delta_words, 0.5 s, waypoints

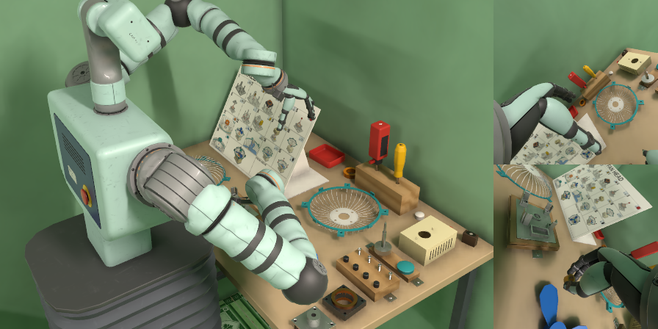R 24 931 1175, 1 100 0, 31 0 95, 10, tips 13 28 104, 20 51 105, 6 50 105. L 91 675 1251, 0 100 0, -84 0 -54, 81, tips 13 10 103, 18 -89 104, 3 -90 105. Base. Camera 1006, -3 54 84, 100 5 0

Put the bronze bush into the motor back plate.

R left 97 up 14 away 121 ccw 17 close 10t501505499i500498499m500498499 L left 1 away 1 B500500500
